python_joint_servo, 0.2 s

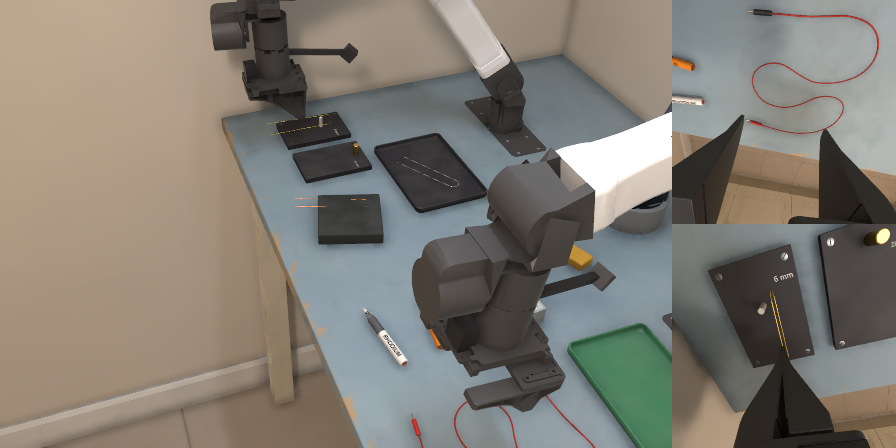R joints -12 36 73 72 90 -8, 428 -386 53, -2 0 -100, 7 100 0, 0. L joints -1 19 83 73 87 0, 398 295 115, 9 -5 -99, -1 100 -5, 75. Camera 743 718 771, -25 -72 -65, -94 33 -1
right.servo_j([-0.211, 0.620, 1.281, 1.255, 1.577, -0.144])
right.gripper.move(0.000)
left.servo_j([-0.010, 0.336, 1.443, 1.270, 1.521, 0.001])
left.gripper.move(0.075)

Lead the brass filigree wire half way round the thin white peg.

right.servo_j([-0.246, 0.636, 1.279, 1.244, 1.577, -0.178])
